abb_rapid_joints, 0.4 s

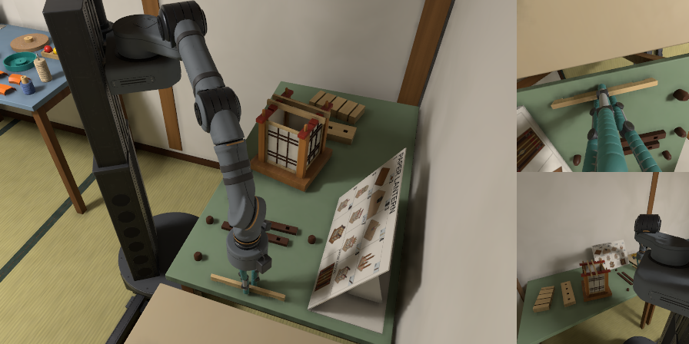R joints 43 39 99 41 -12 46 -2, 236 -558 18, 0 0 -100, -100 3 0, 16. Torso joints 914. Base. Camera 115 -1142 999, 18 70 -69, 97 -24 0
MoveAbsJ [43.0,39.2,99.4,40.8,-12.3,46.0,-2.0], vmax, fine, tool0;
g_MoveTo 16.4;
Set_torso [914.4];
Set_base [0.0,0.0,0.0];

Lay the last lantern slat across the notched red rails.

MoveAbsJ [30.0,53.3,88.4,54.9,-11.0,42.2,-1.8], vmax, fine, tool0;
g_MoveTo 0.0;
